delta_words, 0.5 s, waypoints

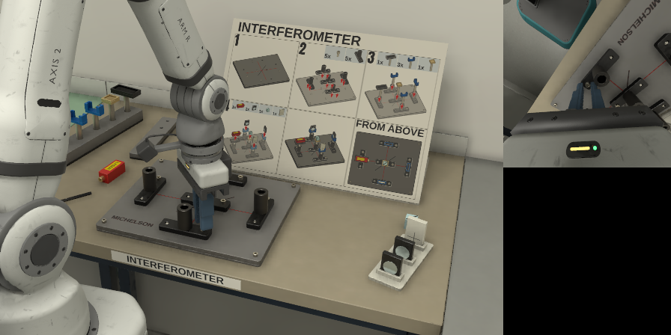R -71 623 906, 0 100 0, -42 0 91, 13. Base. Camera 670, 1 50 87, 100 -1 0

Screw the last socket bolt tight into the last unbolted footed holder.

R right 0 ccw 70
